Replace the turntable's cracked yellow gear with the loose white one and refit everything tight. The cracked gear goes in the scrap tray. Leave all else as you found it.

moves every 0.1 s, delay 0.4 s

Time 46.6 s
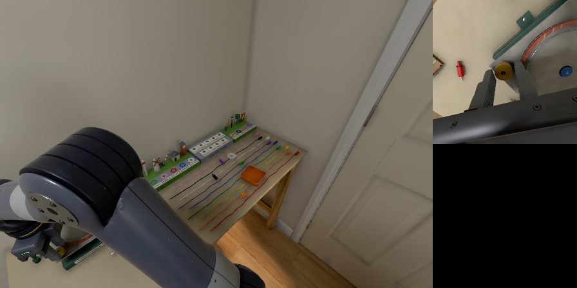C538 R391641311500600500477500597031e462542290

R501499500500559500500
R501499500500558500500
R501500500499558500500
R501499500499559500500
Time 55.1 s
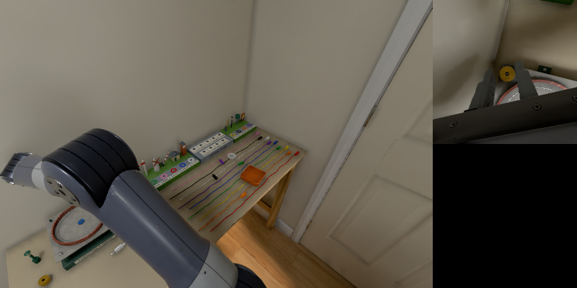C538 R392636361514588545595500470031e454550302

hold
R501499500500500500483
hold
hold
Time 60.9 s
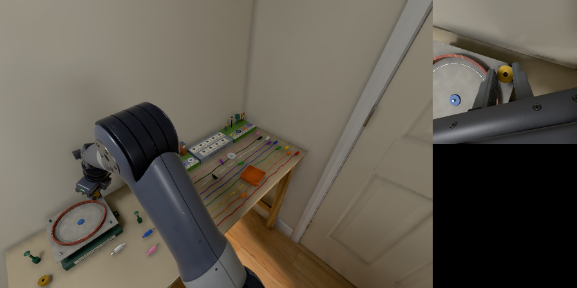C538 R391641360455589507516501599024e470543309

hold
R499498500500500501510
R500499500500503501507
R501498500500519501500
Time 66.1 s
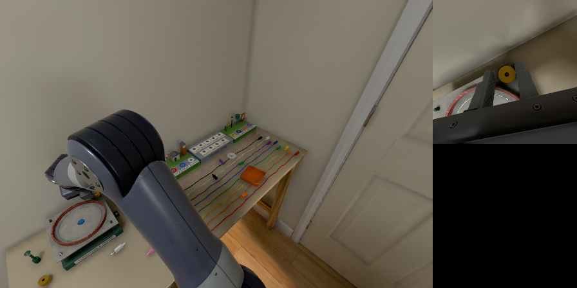C538 R391640361478588541588500547032e466542301

R501500499500515501500
R500500500
R500500500500498501500
R499500501500480501500
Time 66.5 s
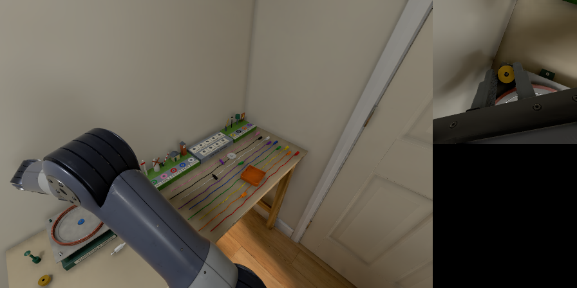C538 R392641361512588545597499476024e455550302

R498500501500458501500
R498500500500450501500
R498500500500451501500
R498500499500455501500
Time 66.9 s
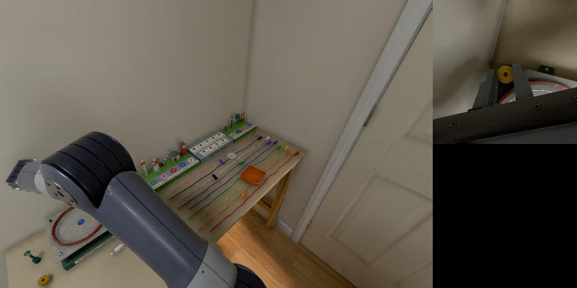C538 R392641361513588545597499474024e452552303

R499500500500461501500
R499500500501466500500
R499500499501467500500
R499500499501467500500
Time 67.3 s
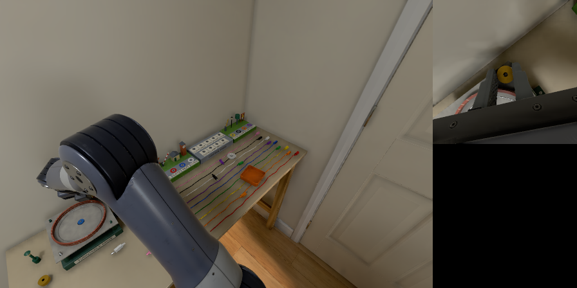C538 R391641361479589542589500545024e463544301

R500500499501467500500
R500500499501466500500
R500500499501462500500
R501500498501457500500
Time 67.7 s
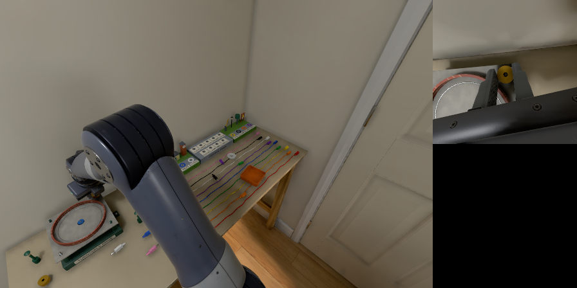C538 R391641360461589525554500584024e469541304

R501500499501464500500
R501500499500482500500
hold
R501500499500499500500
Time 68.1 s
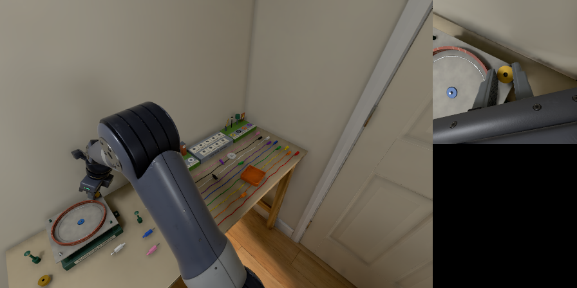C538 R391641360453588500501500600024e471543310

hold
hold
R501500500500500500510
R501500500500500500508
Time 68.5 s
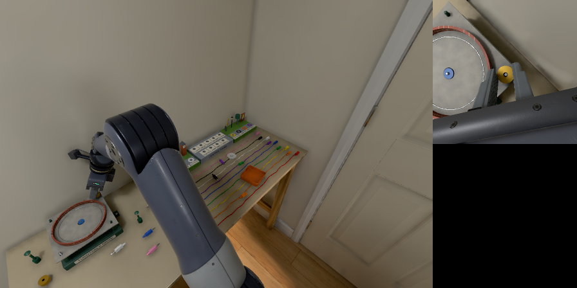C538 R391641360454588488476500597024e469546315

hold
hold
R501499500500509500500
R501498500500528500500
R501497500500541500500
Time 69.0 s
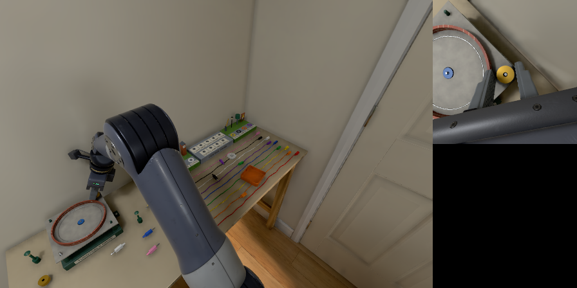C538 R391641360455588488476500597032e469546315

R500496500500540500500
R500497500500536501500
R501498501500534501500
R501498501499534500500
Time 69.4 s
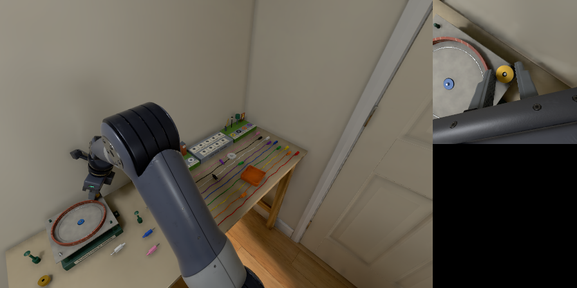C538 R391641360454589501503500600031e470544312

R501499501499534500500
R501499501500534500500
R502500501500536500500
R502501501500541500500
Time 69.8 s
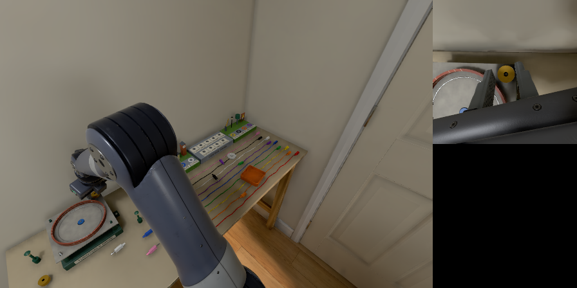C538 R391640360461588526555500584032e471541305

R502502501500546500500
R502501501500551501500
R503501500500550501482
R503501499500532500500
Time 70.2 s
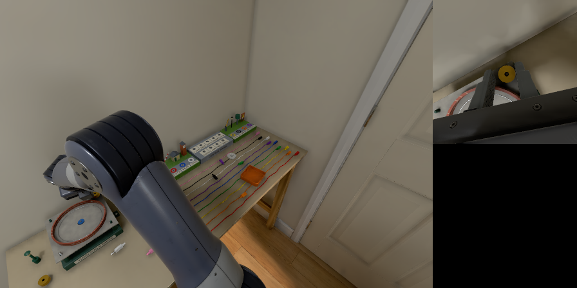C538 R391640361480588542590499544032e466542301

hold
R500500500
R500500500500496501500
R499500501500476501500
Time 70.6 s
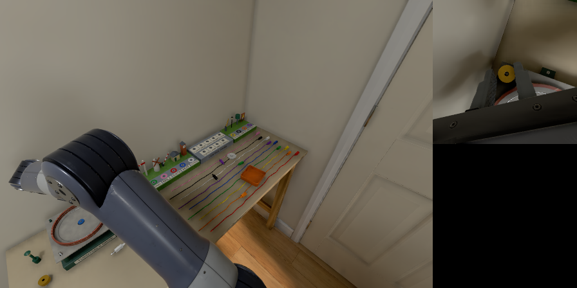C538 R392641361513588546597499474025e454550302

R498500501499456501500
R498500501499449501500
R498500500500451501500
R498500500501456501500
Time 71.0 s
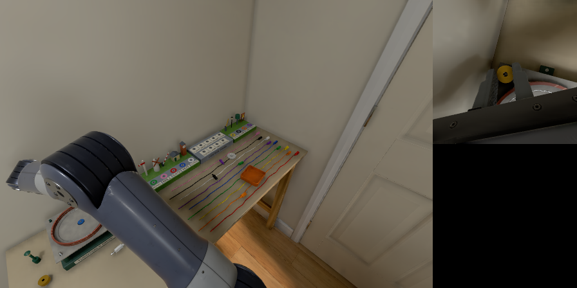C538 R392641361512588546597499476024e453552302

R499500500501463501500
R499500500501466500500
R499500500501466500500
R499500500501467500500
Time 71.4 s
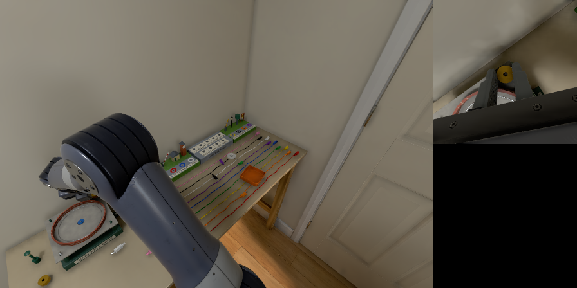C538 R391641361478589541588500548024e464543301

R499500500501467500500
R500500499501466500500
R500500499501462500500
R500500499501456501510
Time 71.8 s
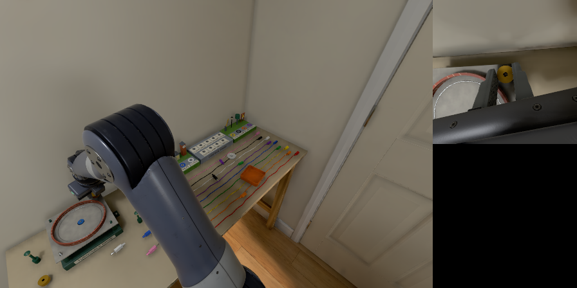C538 R391641360460589524552500586024e470541304

R501500499501467501508
R501500499501485500500
hold
hold
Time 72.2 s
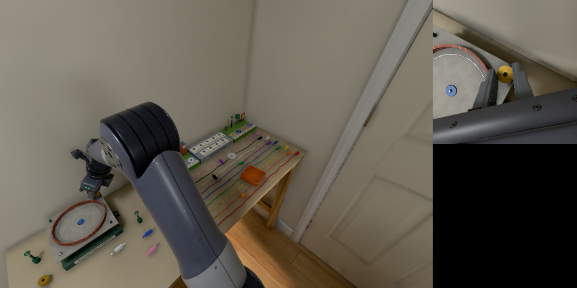C538 R391641360454589499498500600024e471543311

R501499501500513500500
R501498501499532500500
R501496500500541501500
R500497500500539501500
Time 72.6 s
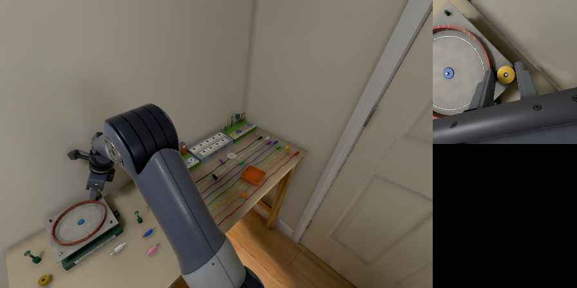C538 R391641359455589489476500597032e469546315

R501498501500535500500
R501498501499534500500
R501498501499534501500
R501499501500534500500
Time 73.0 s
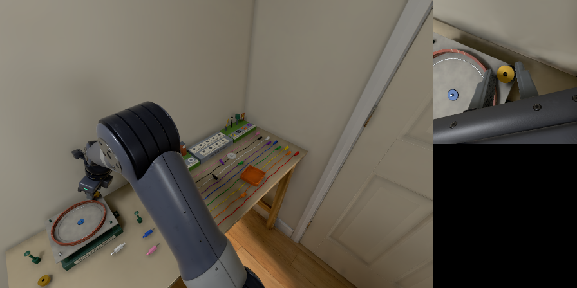C538 R391641360454588510521500598032e471542309

R501499501500533500500
R502500501500537500500
R503501501499543500500
R502502501499547500500
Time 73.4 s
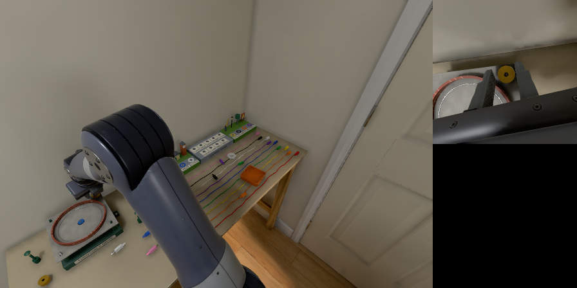C538 R391640361465588531567500574032e470541303

R502502501500551500500
R503502500500547500482
R502500499500528500500
hold
